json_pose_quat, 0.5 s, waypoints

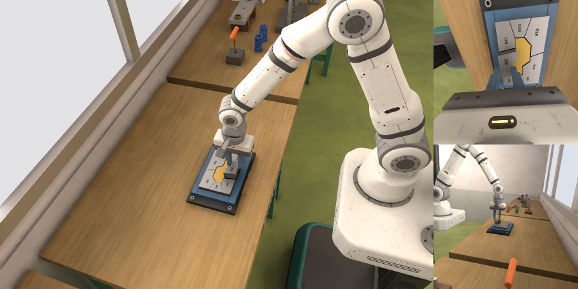R 495 49 897, 0 -1 -100, 100 -2 0, 25. Camera 286 664 1720, 26 -61 -75, -94 -32 -7
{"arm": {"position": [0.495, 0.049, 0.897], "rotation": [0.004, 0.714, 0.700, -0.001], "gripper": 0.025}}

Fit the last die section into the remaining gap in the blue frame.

{"arm": {"position": [0.495, 0.049, 0.892], "rotation": [0.001, 0.713, 0.701, 0.002], "gripper": 0.000}}
